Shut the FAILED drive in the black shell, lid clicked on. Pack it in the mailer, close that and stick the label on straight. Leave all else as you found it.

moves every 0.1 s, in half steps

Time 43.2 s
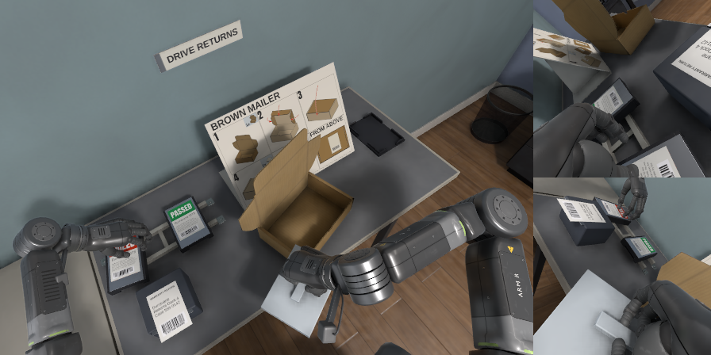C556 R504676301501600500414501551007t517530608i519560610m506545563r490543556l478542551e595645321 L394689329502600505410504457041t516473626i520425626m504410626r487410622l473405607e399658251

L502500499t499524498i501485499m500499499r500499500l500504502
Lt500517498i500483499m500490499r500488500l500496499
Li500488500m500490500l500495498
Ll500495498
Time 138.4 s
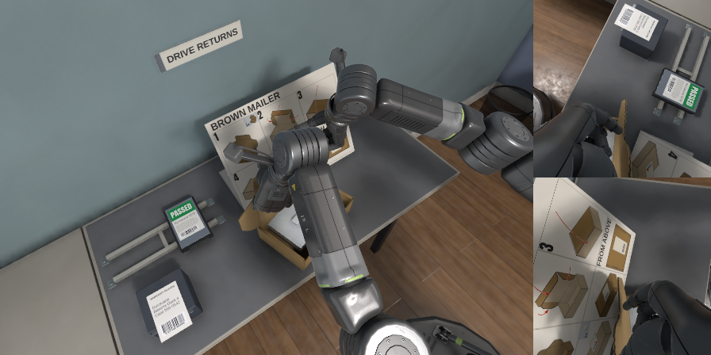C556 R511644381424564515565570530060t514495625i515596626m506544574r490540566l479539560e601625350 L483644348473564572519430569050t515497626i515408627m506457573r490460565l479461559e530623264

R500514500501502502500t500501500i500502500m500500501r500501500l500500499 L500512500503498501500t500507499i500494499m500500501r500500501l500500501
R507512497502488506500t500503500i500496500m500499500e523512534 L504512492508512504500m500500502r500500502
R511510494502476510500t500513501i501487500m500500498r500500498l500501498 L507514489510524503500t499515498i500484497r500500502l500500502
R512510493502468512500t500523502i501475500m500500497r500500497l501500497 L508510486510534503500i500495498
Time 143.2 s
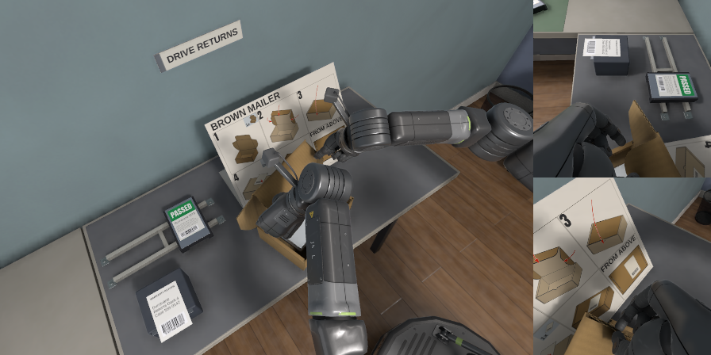C556 R520659377437578502553541574000t516543620i517558622m506543571r490540563l479539556e612631363 L489659340488578562565459564022t515479624i515429626m506457574r490460566l479461559e519628251

R494494483483500494500t502512496i502486495m500500497r500500497l501501498 L510494503496498482500t500499500i500501500
R494494483487500494500t500504499i499493498m500500497l500500498 L509496501497500486500t501495499i501507499m500500499r500500499
R495494487490500497500t499497502i496498500m500500497r500500497l500500498 L504496499498500490500t500499500i500501500m500500501
R498494490t500493502i498501500m500500497l500500498 L504498499t500498500i500504499m500500501
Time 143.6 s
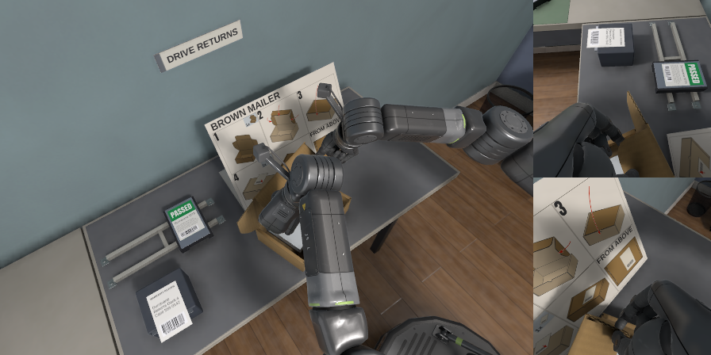C556 R519659375441580495556546569000t515542621i517560623m506544567r490540560l479540554e609631361 L491659341496580560560454566017t515475624i515431626m506457574r490460566l479461559e521628254

Rt501492503i499502501m500500497r500501497l500501498 Lt500500501i500500499m500500501
R500498494500498500500t500493502i499503501m500501498r500501499 Li500501500
Rt499494502i499503501m500501500r499502500l500501500
Rt499498501i499500500m500500502r499501502l500500502 Li500500501
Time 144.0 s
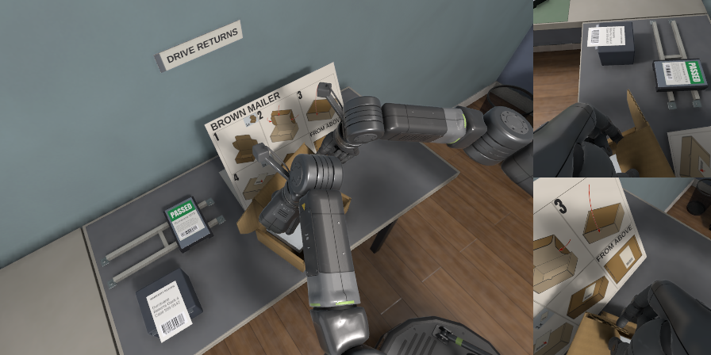C556 R519658374441580494556547569005t516534623i516564625m506544564r490541558l479541552e609631360 L491658341497580560560454566017t515476625i515431625m506457575r490460566l479461559e521628254

Rm500500504r500500503l500499503
Ri500499500m500499504r500499503
Rt500499500m500500504r500499503l501499502 L499500498
Rl501499502 Lt500500499i500500499
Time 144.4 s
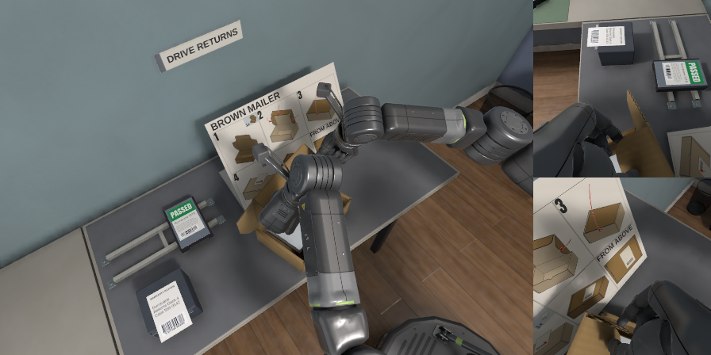C556 R519658374441580494556547569006t515534624i515565625m506543569r490541561l478540555e609631360 L491658341497580560560454565017t515476625i515430626m506457575r490460566l479461559e521628254

Rm500500502r500500502
Ri499500500m500500502r500500502l500500502
Lt500499500
hold
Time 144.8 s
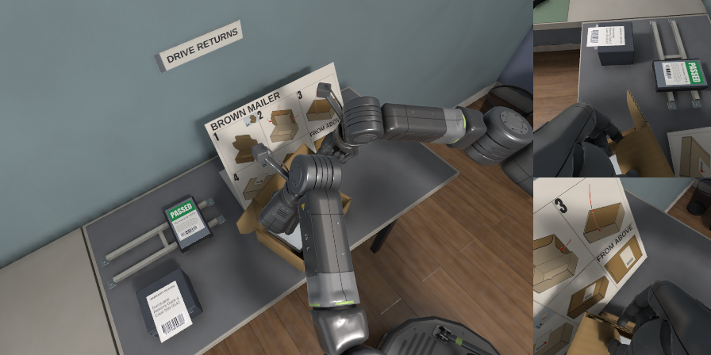C556 R519658374441580494555547569007t515533624i515566625m507543572r490541564l478539558e609631360 L491659341497580560560454566018t515477624i515431625m506457575r490460566l479461559e521628254

Ri500499500m500500501
L499498496500500504500t500505500i500495500
Rr500500501 L495498493500500511500
L489498487499500520500t500507500i499495500
L481496477498500529500t500508500i499492500
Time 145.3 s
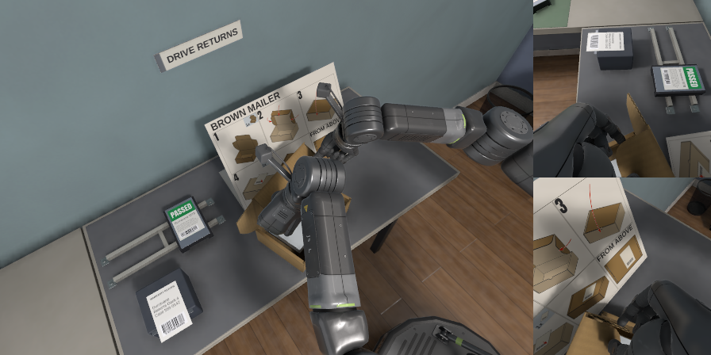C556 R519658374441580494555547569007t515533624i515567625m507543572r490541565l478539558e609631360 L489659340491580560563458566026t515482624i515426625m506457575r490460566l479461559e520628253

L472494470499502537500t500504500i500495500
L468492465498504539500t500508500i500492500e484488459
Re499494496 L465490468499510537500t501503500i501497500e483490460
L467490476499518530500t501508500i500493500
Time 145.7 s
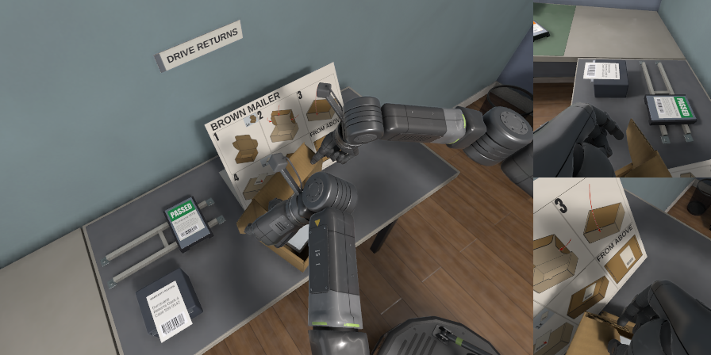C556 R519658374441580493555547569007t515533624i515567625m507543572r490541565l478539558e609631360 L482657334473576559573476564039t514491624i515418625m506457575r490460566l479461559e516626245

L474490486501528525500t501503500i500497500
L476494494501532521500t501508500i500492500
L481496501505534513500t500502500i500496500
L484500508507536506500t500506500i500492500
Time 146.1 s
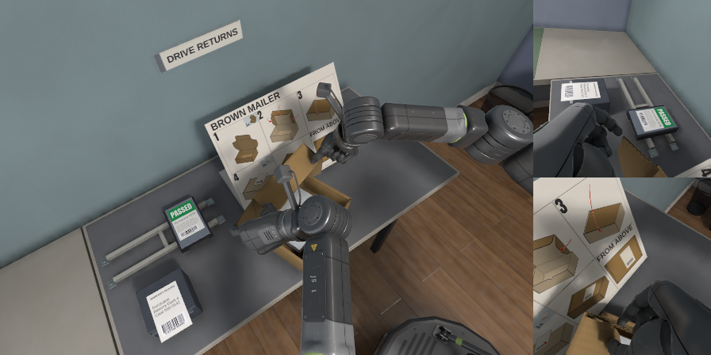C556 R519658374441580494555547569007t515533624i515567625m507543572r490541565l478539558e609630360 L477656333476571566588487546049t516498624i515410625m506457575r490460566l479461559e513628235

L490502512509536496500t499510500i500489500
L492504514511534489500t499511500e489516472
L494506513510528488500e492514479
L497504510508520493500t500501500e494516489
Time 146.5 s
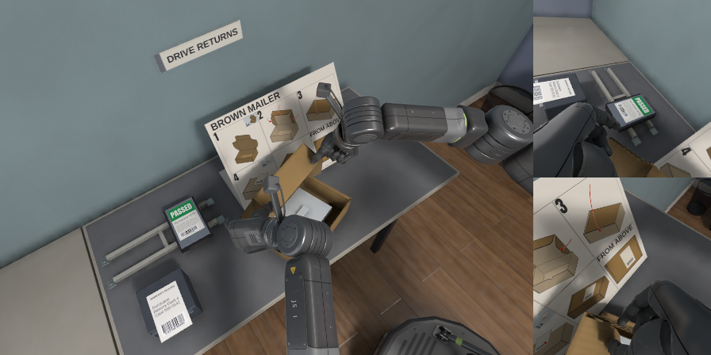C556 R519658374441580494555547569007t515533624i515567625m507543572r490541565l478539558e609630360 L476657337495567574595480524066t514509624i515399625m506457575r490460566l479461559e510631229

L500500504505512496500t501498500
L501496502
Lt500499500
hold
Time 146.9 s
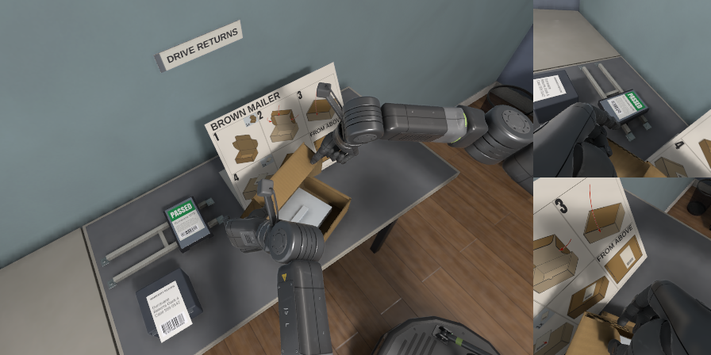C556 R519658374441580494555547569007t515533624i515567625m507543572r490541565l478539558e609630360 L476657337500566575596478518064t515507624i515399625m506457575r490460566l479461559e510633228

hold
hold
hold
L504498499
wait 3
L504498499499500498500
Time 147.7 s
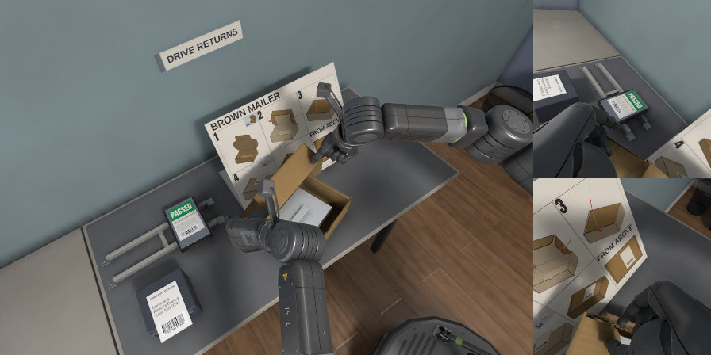C556 R519658374441580494555547569007t515533624i515567625m507543572r490541565l478539558e609630360 L476658337500566575596478518064t515507624i515399625m506457575r490460566l479461559e510633228

L506498500499498498500t500497500i500504500
L509500501500494496500t500495500i500506500
L511502502500492494500t500495500i500505500
L513504501502490493500t500495500i500504500
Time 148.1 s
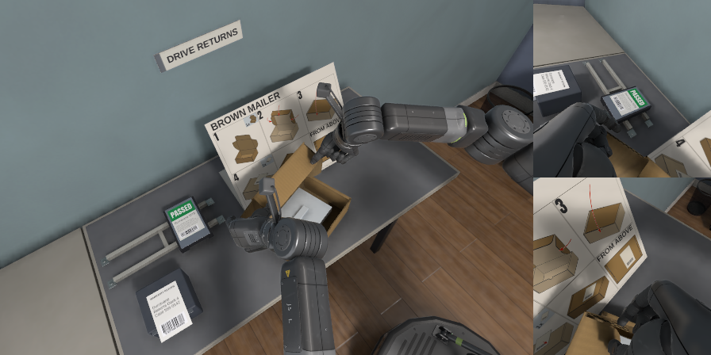C556 R519658374441580494555547569007t515533624i515567625m507543572r490541565l478539558e609630360 L478658338500566575594475522056t515502624i515405625m506457575r490460566l479461559e510633229

L513504501502490493500t500496501i500505501m500500499
L515504501500488494500t500493501i500508501m500500498r500500499l500500499
L515504501497486493500t500493501i500507501m500500497r500500498l500500498
L518504502497482493500i500505500
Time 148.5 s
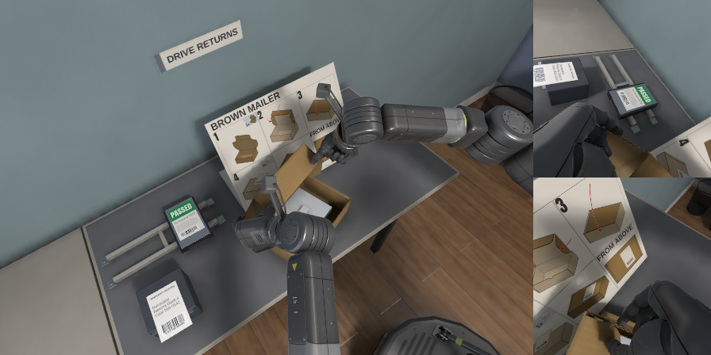C556 R519658374441580494556546569007t515533624i515567625m507543572r490541565l478539558e609630360 L480659337496566575590470531047t516496625i515412626m506457572r490460564l479461558e510632231

L518504502495478493500
Rt500492501i500502500m500500502r500500501l500500501 L518504502493474494500
Ri500503500 L518504504493474494500r500499499
L514502503t500496500i499504500
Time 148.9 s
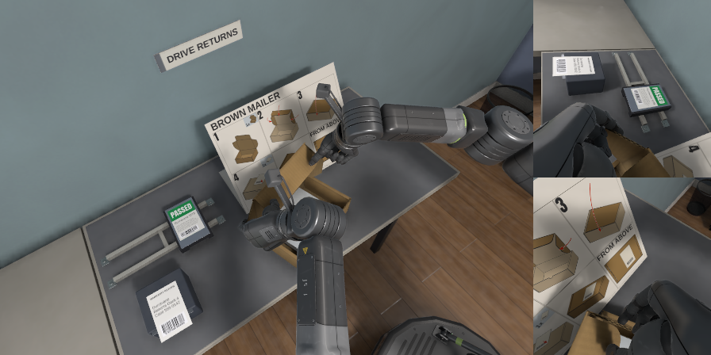C556 R519659374441580494556546569014t515527624i515569625m507543574r490541565l478539559e609630360 L482659337488568572584468544044t515494625i516413626m506457572r490460564l479461557e512631237

Rt500497500i500501500l501500501 L510502503497492499500t500495500i499506500m500500499l500499499
Lt500494500i500507500e504494505
Ri500499500 Lt500492499i500508499m500500499
Lt500490499i500509499m500500499r500500499
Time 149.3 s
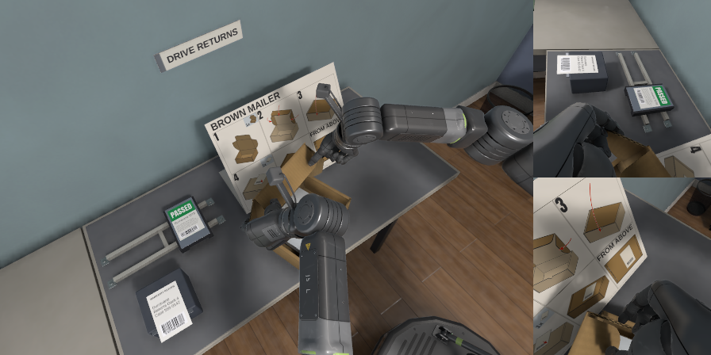C556 R519659374441580494556546569017t515525624i515571626m507543574r490541566l479539559e609630360 L483659337486569571582468547039t515491625i516419625m506457571r490459563l479460557e513629238

Ri500498500 L502498499500500500500t500487499i500511499
Lt500484499i500513499m500500499l500500499
Lt501483498i501515498
Ri500497499 Lt501483497i501516497m500500499r499500499
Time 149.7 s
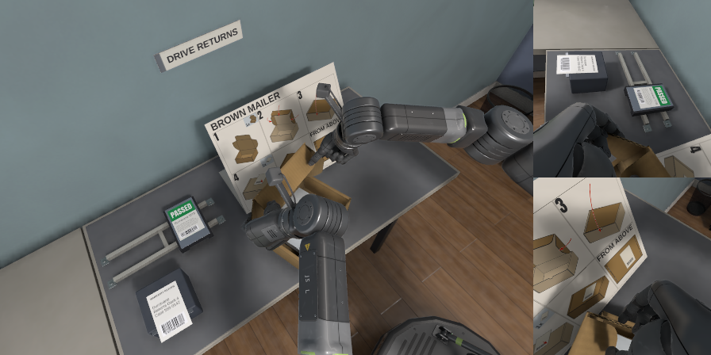C556 R519659374441580494556546569017t515525624i515571626m507543574r490541566l479539559e609630360 L482659337487569571582467547026t515481624i516424625m506457569r490459562l478460556e513629237

Lt501483497i501518497
Lt501484497i501519496
Lt502485497i502521496m500499499r500499498l501500499
Ri500497500 Lt502485496i502523494m500499498l501499498
